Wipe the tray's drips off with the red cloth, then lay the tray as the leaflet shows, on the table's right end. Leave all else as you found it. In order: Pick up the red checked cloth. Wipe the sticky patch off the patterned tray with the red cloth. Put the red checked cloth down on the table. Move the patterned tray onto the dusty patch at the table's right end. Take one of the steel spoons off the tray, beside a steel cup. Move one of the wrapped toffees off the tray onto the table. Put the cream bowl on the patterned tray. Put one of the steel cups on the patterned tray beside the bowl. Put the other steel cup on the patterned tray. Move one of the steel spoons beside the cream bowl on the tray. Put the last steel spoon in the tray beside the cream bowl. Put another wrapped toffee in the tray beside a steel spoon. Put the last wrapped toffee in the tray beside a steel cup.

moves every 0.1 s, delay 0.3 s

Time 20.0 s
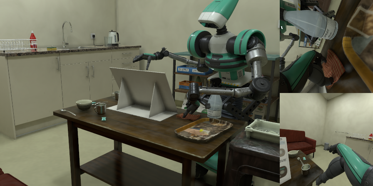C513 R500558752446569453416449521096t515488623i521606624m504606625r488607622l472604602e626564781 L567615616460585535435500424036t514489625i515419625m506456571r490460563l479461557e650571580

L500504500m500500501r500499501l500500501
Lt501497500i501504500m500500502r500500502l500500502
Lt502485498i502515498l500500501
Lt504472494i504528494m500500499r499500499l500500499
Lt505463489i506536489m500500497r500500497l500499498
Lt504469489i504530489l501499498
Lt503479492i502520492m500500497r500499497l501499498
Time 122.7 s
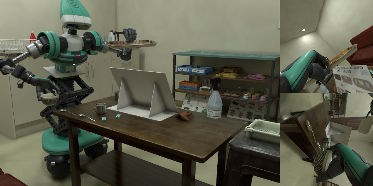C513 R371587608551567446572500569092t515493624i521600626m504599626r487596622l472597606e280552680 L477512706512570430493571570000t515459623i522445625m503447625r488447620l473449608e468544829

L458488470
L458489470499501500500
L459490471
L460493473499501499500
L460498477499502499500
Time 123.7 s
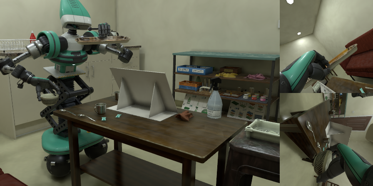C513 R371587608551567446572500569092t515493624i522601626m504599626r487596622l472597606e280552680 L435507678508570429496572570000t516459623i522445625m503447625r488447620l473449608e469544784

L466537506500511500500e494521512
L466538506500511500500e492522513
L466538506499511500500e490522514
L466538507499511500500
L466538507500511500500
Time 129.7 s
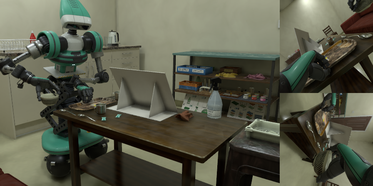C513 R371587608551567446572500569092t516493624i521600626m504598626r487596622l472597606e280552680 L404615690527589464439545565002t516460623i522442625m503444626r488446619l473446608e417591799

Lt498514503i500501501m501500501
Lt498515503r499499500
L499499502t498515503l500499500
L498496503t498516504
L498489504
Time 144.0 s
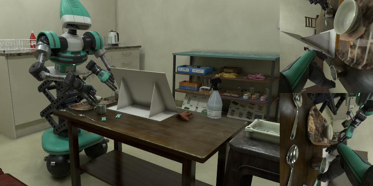C513 R432600631566574507489500599083t515498624i523596625m506596625r490540566l479539560e343558656 L448595710560574528458500591083t515502625i524404625m506404625r490460566l479461560e441582793

R508509501
R504505501
hold
R500500500
Rt500503500i501497500m500497500
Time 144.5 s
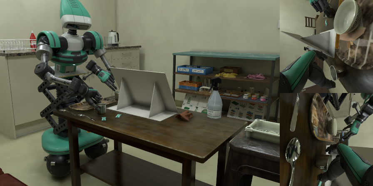C513 R439607631566575505492501600083t515498624i523596625m506596625r490540566l479539560e350559658 L448595710560574528458500591083t515502625i524404625m506404625r490460566l479461560e441582793

Rt500505500i501495500m500495500
Rt500505500m500495500
Rt500505500i500495500m500495500
Rt500505500i500495500m500495500
Rt500505500i500495500m500495500
Rt500504500i500495500m500495500
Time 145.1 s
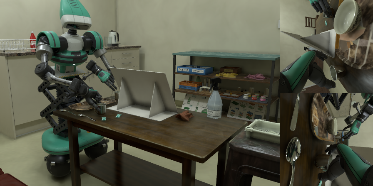C513 R439608632566575505492501600075t515502624i524592625m506592625r490540566l479539560e350559658 L448595710560574528458500591083t515502625i524404625m506404625r490460566l479461560e441582793

Rt500504500i500495500m500495500
Rt500504500i500495500m500495500
Rt500504500i500495500m500495500
Rt500504500i500495500m500495500
Rt500504500i500495500m500495500
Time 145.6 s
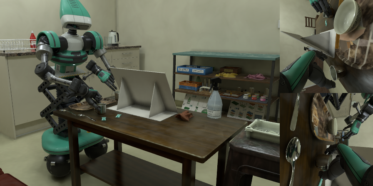C513 R439608632566575505492501600061t515509624i524584625m506584625r490540566l479539560e350559658 L448595710560574528458500591083t515502625i524404625m506404625r490460566l479461560e441582793

Rt500499500i500495500m500501500
Ri500495500m500501500
Rt500504500i500499500m500498500
Rt501512499i499497499m500494499r500500498l500500498
Rt501519498i499494499m500491498r500500497l500500497
Rt501519498i499492499m500491498
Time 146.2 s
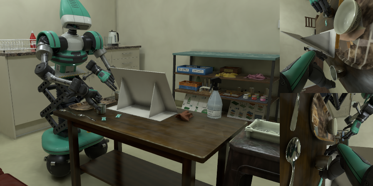C513 R439608632566575505492501600054t515510624i524576626m506581626r490540566l479539560e350559658 L448595710560574528458500591083t515502625i524404625m506404625r490460566l479461560e441582793

Rt501519498i499491499m500490498r500500497l501500497
Rr500500497
Rl501501498
Rr500500497l500500498
hold
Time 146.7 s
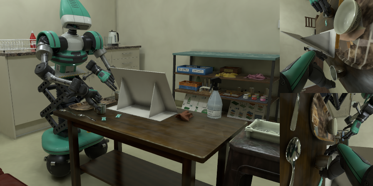C513 R439608631566575505492501600050t515513625i524576625m506579625r490540562l479539556e350559658 L448595710560574528458500591083t515502625i524404625m506404625r490460566l479461560e441582793

Rr500500497l500500498
R500497500
R499493501
R496487502r499501499l500501499
R491483504
R484478506e473500494
R478475509t500518497r500501499l500501499e465499494
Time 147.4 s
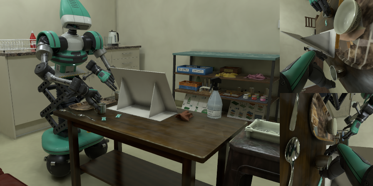C513 R439606632566575505492501600050t515513625i524576625m506579625r491540558l479540553e350559658 L448595710560574528458500591083t515502625i524404625m506404625r490460566l479461560e441582793

R470478515501499500500
R465482521501498499500
R462491527r500502499
R462498531501498500500
R464506534
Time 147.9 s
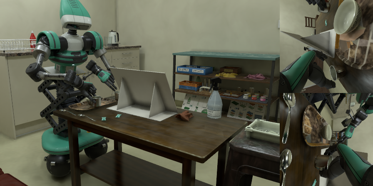C513 R430596635566575505492501600050t515513624i524576625m506579625r490541557l478541551e335559656 L448595710560575528458500591083t515502625i524404625m506404625r490460566l479461560e441582793

R467510535
R472511532501499500500e462489508
R477509526
R484507518
R490505512
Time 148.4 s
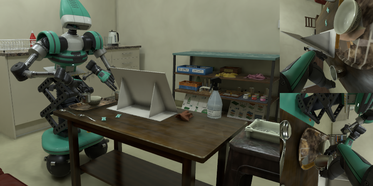C513 R411596650566575506490501599050t515513624i524576625m506579625r490543556l478541551e310558660 L448595710560575528458500591083t515502625i524404625m506404625r490460566l479461560e441582793

R495502506500499500500
hold
hold
hold
R499503500
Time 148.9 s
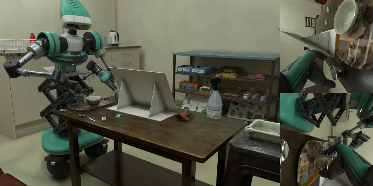C513 R403599659567574507489501599050t515513624i524576625m506579625r490543556l478541551e300554662 L448595710560574528458500591083t515502625i524404625m506404625r490460566l479461560e441582793

R498506499
R498510499501500500500
R498512499
R498513500
R498512500
R499509500
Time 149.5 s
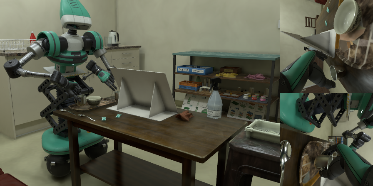C513 R403602659566574507489500599050t515513624i524576625m506579625r490543556l478541551e301554662 L448594710560574528458500591083t515502625i524404625m506404625r490460566l479461560e441582793

R500505500t501514498i499493499m500492498
Rt500505500i500498500m500497500
R500500500t500499500i500501500m500501500
Rt500499500i500502500
Rt500499500i500502500m500502500
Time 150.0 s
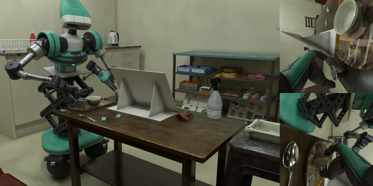C513 R402607659567574508489500599050t515513624i524576625m506579625r490543556l478541551e301557664 L448594710560574528458500591083t515502625i524404625m506404625r490460566l479461560e441582793

Rt500498500i500502500m500502500
Rt500495500i500507500m500506500r500499501l500499501
Rt500492500i500511500m500508500r500499502l501498503
Rt500495500i500509500r500498506l501498505
Rr500499504
Rr500498504
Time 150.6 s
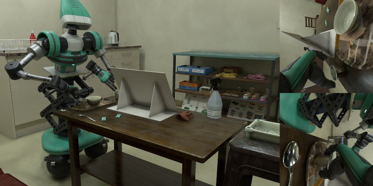C513 R402607659566574508489500599058t515509624i524580626m506583626r490543556l478541551e301557664 L448595710560574528458500591083t515502625i524404625m506404625r490460566l479461560e441582793

Rr500498503l500500502
Rr500499503
Rl500500502
Rr500500502l500500502
Rr500500502
R500497500
R499492500r500501501
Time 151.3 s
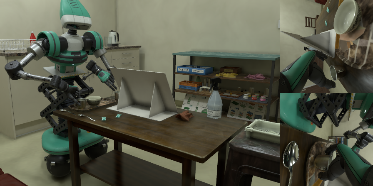C513 R402607659566574508489500599071t514504624i524589626m506589626r490540564l479539558e301557664 L448595710560574528458500591083t515502625i524404625m506404625r490460566l479461560e441582793

R499486499500501500500
R498481497501502502500t501503500i500498500m500497500
R495476492501504504500t501508500i500492500m500492500
R491473487502506507500t500512500i500489500m500488500
R487473481503509511500t500512500i500489500m500488500
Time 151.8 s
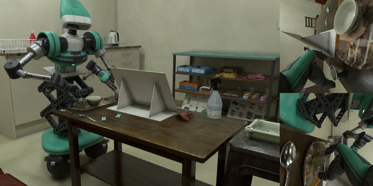C513 R402603658566574507490500599070t514504624i524589626m506589626r490540566l478539559e300555663 L448595710560574528458500591083t515502625i524404625m506404625r490460566l479461560e441582793

R485474476504511514500t500511500i500488500m500487500e498477490
R485482470505514517500t500510500i500488500m500487500e502482490
R488490468506516519500t500509500i500492500m500494500e509492491
R492500467506517520500t500504500i500494500m500495500
R497507468505517520500t500503500
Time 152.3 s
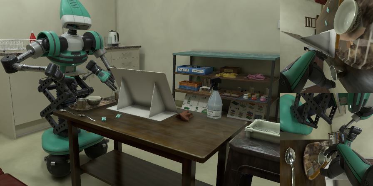C513 R396591649553585502504494600039t515519624i524573626m506572626r490540566l478539559e298546659 L448594710560574528458500591083t515502625i524404625m506404625r490460566l479461560e441582793

R502515473505517521500m500498499
R505518479505517521500t500508498i499495499m500496498r500500499l500500499
R507519486505517520500t500501500i500499500m500499500r499500500l500500501
R507518492504516518500t500501500i500501500m500501500
R505516498504513515500m500502501
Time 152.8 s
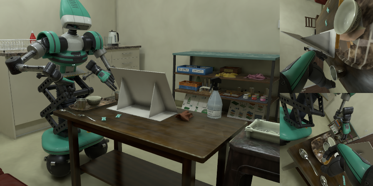C513 R392594634520598502536491593024t515526624i524565626m506565625r490540566l478539559e307548655 L448594710560574528458500591083t515502625i524404625m506404625r490460566l479461560e441582793

R504512501503510512500i500501500
R503508503502507509500
R502505503501505506500
hold
hold
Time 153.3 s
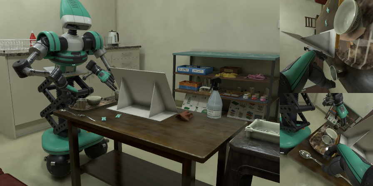C513 R394602632493599508558498581022t515528624i524565625m506565625r490540566l478539560e319552654 L448594710560574528458500591083t515502625i524404625m506404625r490460566l479461560e441582793

R500500501500500500500
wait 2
R500499500 L501503502500502499500
L504506503500504499500
L508511506500506500500
L512515507500506500500
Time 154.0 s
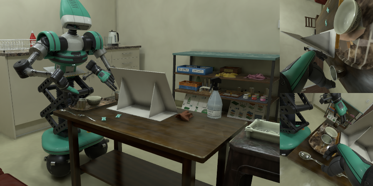C513 R394603632489599509561500579022t515528624i524565625m506565626r490540566l478539560e320553654 L448595710560574528458500591083t515502625i524404625m506404625r490460566l479461560e441582793

L515520509499506500500
L517522509499505500500
L516519508
L513515507
L509510504
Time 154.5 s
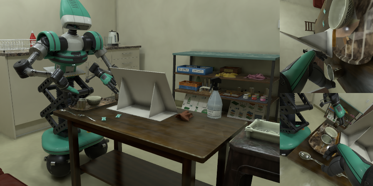C513 R394603632489599509561499579022t515528624i524565625m506565626r490540566l478539560e320553654 L453601713563574523466500594083t515502625i524404625m506404625r490460566l479461560e444581803

L505506502
hold
hold
hold
Lt500496500i500505500m500505500
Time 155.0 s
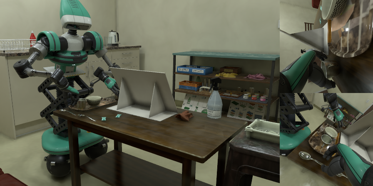C513 R394603632489599509561499579022t515528624i524565625m506565626r490540566l478539560e320553654 L459608715564574521468501595083t515502625i524404625m506404625r490460566l479461560e445580809

hold
Lt500496500i500505500m500505500
Lt500497500i500505500m500505500
Lt500496500i500505500m500505500
Li500505500m500505500
Lt500496500i500505500m500505500
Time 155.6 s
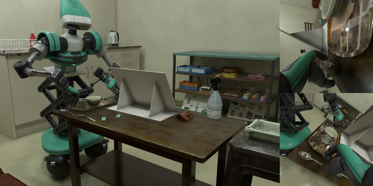C513 R394603632489599509561499579022t515528624i524565625m506565626r490540566l478539560e320553654 L459608715564574521468501595074t515498625i524409625m506409625r490460566l479461560e445580810

Lt500497500i500505500m500505500
Lt500496500i500505500m500505500
Li500505500m500505500
Lt500496500i500505500m500505500
Lt500496500i500505500m500505500
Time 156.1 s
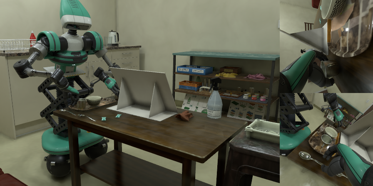C513 R394603632489599509561499579022t515528624i524565625m506565626r490540566l478539560e320553654 L459608715564574521468501595061t515493625i524417625m506417625r490460566l479461560e445580810

Lt500501500i500501500m500505500
Lt500501500m501500500
Lt500493500i500503500m500502500l500500499
Lt501484499i499506499m500504499r500500497l500500497
Lt501480498i499509499m500507498l501500497
Lt501483498m500508498r500500497
Lt501482498i499511499m500510498r500500497l501499498
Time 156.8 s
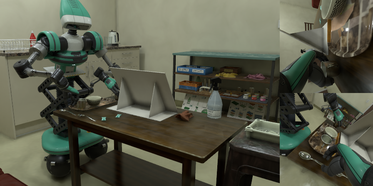C513 R394603632489599509561499579022t515528624i524565625m506565626r490540566l478539560e320553654 L459608715564574521468501595054t515491625i524422625m506423625r490460566l479461560e445580810

Ll501500498
Lr500500497l500500498
Li499511498r500500497l500500498
hold
L500498501r500499497l500499498
L500495501
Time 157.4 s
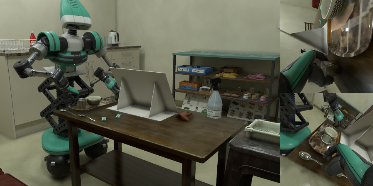C513 R394603632489599509561499579022t515528624i524565625m506565626r490540566l478539560e320553654 L459608715564574521468501595050t515489625i524422626m506424626r490460560l479460555e445580810

L499490499500502500500
L498483496500504500500r500499499l500499498
L497476493500508500500e510492497
L496469490500513500500e514489497
L494464487500518500500r499499499e516487498
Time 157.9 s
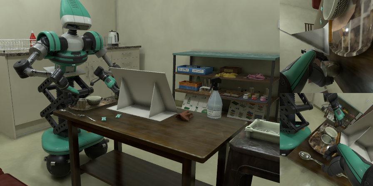C513 R394603632489599509561499579022t515528624i524565625m506565626r490540566l478539560e320553654 L459606715564574520470501595050t515489625i524423625m506424625r490459557l478459552e446579810

L493461485500522500500e517485498
L493463484500525500500
L493469485500527500500
L493477488500528500500
L494485492500529501500
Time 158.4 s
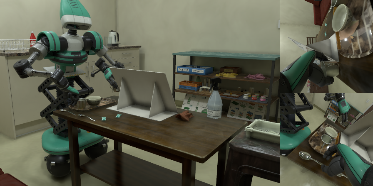C513 R394603632489599509561499579022t515528624i524565625m506565626r490540566l478539560e320553654 L456589708567574501498500600050t515489625i524423625m506424625r490458556l478458551e452574808

L494493495501529501500
L496498497501529501500
L496502498500528501500
L496503499500528501500
L496503499500529501500
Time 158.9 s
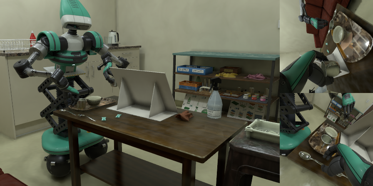C513 R394603632489599509561499579022t515528624i524565625m506565626r490540566l478539560e320553654 L452580702560574469546499589050t515489625i524423625m506424625r490458556l478458551e461564814

L497503499500529501500
L497504498500528501500
L497505497500528501500
L496508497501529501500
L494511496501529501500
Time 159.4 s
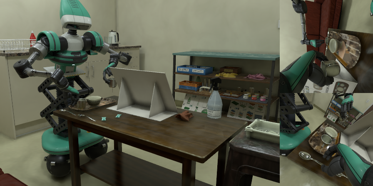C513 R394603632489599509561499579022t515528624i524565625m506565626r490540566l478539560e320553654 L449581701538574444583499555050t515489625i524423625m506424625r490458556l478458551e466554821

L492515495500529500500
L491519494500529500500
L490522494500528500500
L490524493500527500500
L490523494500524500500
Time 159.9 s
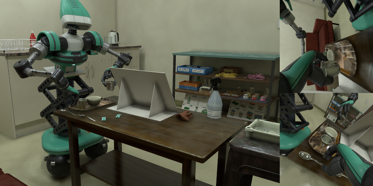C513 R394603632489599509561499579022t515528624i524565625m506565626r490540566l478539560e320553654 L445587698506574433600499508050t515489625i524423625m506424625r490458556l478458551e467554814

L492519494500520500500
L494514496500515500500
L496510497500510500500e499498484
L497506499501506500500e500497491
L499502499501502499500
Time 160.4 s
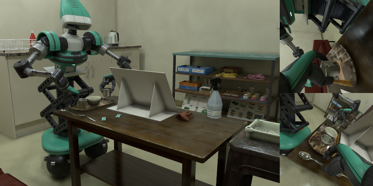C513 R394603632489599509561500579022t515528624i524565625m506565626r490540566l478539560e320553654 L439598695478574436594500467050t515489625i524423625m506424625r490458556l478458551e465559798

hold
hold
hold
L498502500
L497504499
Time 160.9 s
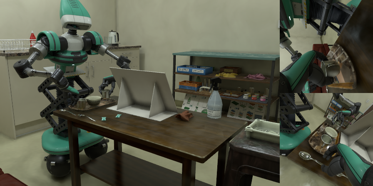C513 R394603632489599509561499579022t515528624i524565625m506565626r490540566l478539560e320553654 L438600694474575439592499460050t515489625i524423625m506424625r490458556l478458551e464559793

L495509499
L496511499
L497513500500499501500
L498512500
L499509500
L499505500t500486498i500507499m499507498r500499500
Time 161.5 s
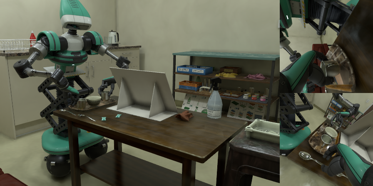C513 R394603632489599509561499579022t515528624i524565625m506565626r490540566l478539560e320553654 L437604694474575439592500460050t515489625i524423625m506424625r490458556l478458551e463560793

L500502500t500495500i500503500m500502500
Lt500501500i500499500m500499500r500501500
Li500498500r500501500
Lt500501500i500498500m500498500
Lt500502500i500498500m500497500
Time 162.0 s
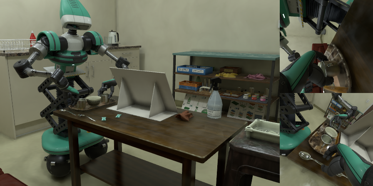C513 R394603632489599509561499579022t515528624i524565625m506565626r490540566l478539560e320553654 L436607694474574439592500461052t515490624i524423626m506424626r490457556l478458551e462562793

Lt500505500i500493500m500493500r500500501l500501501
Lt500508500i500490500m500489500r500502503
Lt500504500r500501506l500501504
Lt500501500r500501504l501501503
Lt500498500r500500503l501501506
Lr500499504
